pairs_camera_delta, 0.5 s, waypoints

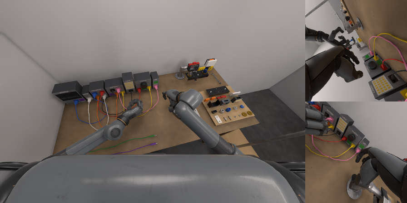R 100 6 638, -5 49 87, -37 -82 44, 25, tips 17 18 108, 27 75 109, 6 44 75, -13 40 67. L -106 -1 625, -12 -76 64, -99 11 -6, 14, tips 20 -26 124, 25 -68 125, 6 -45 115, -12 -33 68. Base. Head 0 58. Camera 1485, 0 -53 -85

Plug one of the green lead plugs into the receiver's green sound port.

R: position x=+0 y=+0 z=+0 rotation rx=+0.1 ry=+0.0 rz=+0.0 grip=+1 thumb thumb_x=+0 thumb_y=+0 thumb_z=+0 index index_x=+0 index_y=+0 index_z=+0 middle middle_x=+0 middle_y=+0 middle_z=+0 ring ring_x=+0 ring_y=+0 ring_z=+0 | L: position x=-1 y=+0 z=-1 rotation rx=+0.0 ry=+0.0 rz=-0.1 grip=-1 thumb thumb_x=+0 thumb_y=+0 thumb_z=+0 index index_x=+0 index_y=+0 index_z=+0 middle middle_x=+0 middle_y=+0 middle_z=+0 ring ring_x=+0 ring_y=+0 ring_z=-1 | base forward=-64 left=+6 turn_left=-10.8
